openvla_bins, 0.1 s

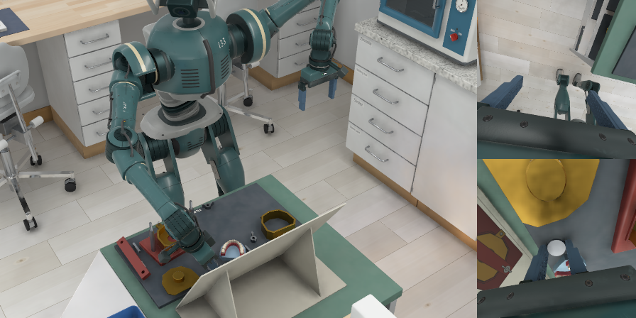R -74 287 1717, 34 59 73, -56 -49 66, 31. L 248 -186 1993, 1 80 60, -82 35 -45, 110. Base. Camera 1297, -1 -80 -61

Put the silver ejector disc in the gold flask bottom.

128 125 126 127 126 131 60 128 128 128 128 128 128 255 128 128 128
